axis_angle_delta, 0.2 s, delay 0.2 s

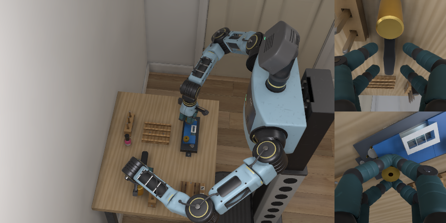R 331 -150 52, 0 0 -100, 45 89 0, 0, tips 19 -2 129, 19 5 132, -19 5 131, -19 -2 129. L 516 149 74, -1 -35 -94, 100 -2 -1, 32, tips 19 24 131, 19 -24 131, -19 -24 131, -19 24 131. Base. Camera 357 877 1606, 4 -56 -82, -100 -7 0

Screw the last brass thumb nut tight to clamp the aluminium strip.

right position: 0.1 0.1 0.0; rotation: 0.00 0.00 -1.00 60.5; thumb: -0.1 2.3 -1.5; index: 0.0 -3.8 -3.2; middle: 0.0 -3.6 -3.0; ring: 0.0 3.2 -2.6
left position: 0.0 0.0 0.0; gripper: 3.3; thumb: 0.0 0.1 0.0; index: 0.0 0.1 0.0; middle: 0.0 0.0 0.0; ring: 0.0 0.1 0.0
base: 0.0 0.0 0.0
